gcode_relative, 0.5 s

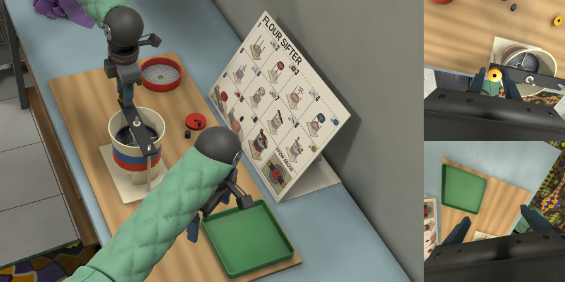R 858 -53 216, -1 0 -100, -55 -84 0, 110. L 653 316 197, 0 0 -100, 41 -91 0, 38. Base. Camera 779 -906 1369, 5 68 -73, 100 0 7

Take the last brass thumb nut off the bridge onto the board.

T2 G91 G1 X0.3 Y-0.3 Z0.0 A0.1 B-0.1 C0.6 S0.0
